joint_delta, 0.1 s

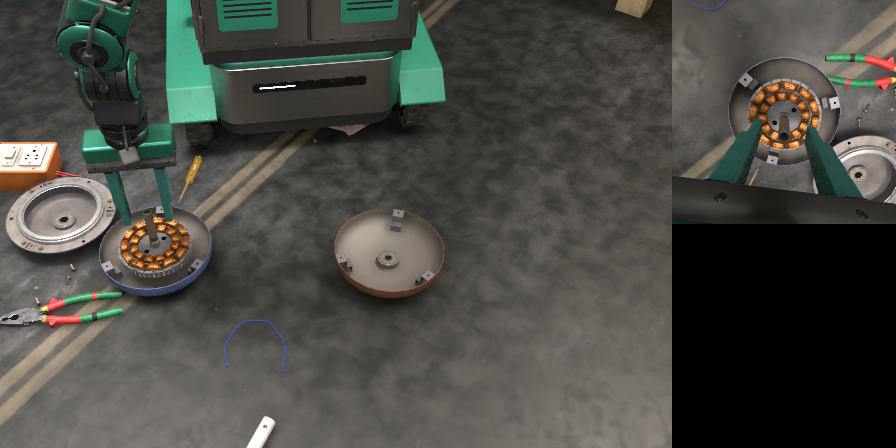R joints 12 111 -28 79 -27 -11 -7, 603 -301 120, -1 0 -100, 0 -100 0, 55. Camera 1452 -133 976, -67 11 -73, 15 99 2

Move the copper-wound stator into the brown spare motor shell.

R511533508448518508511477
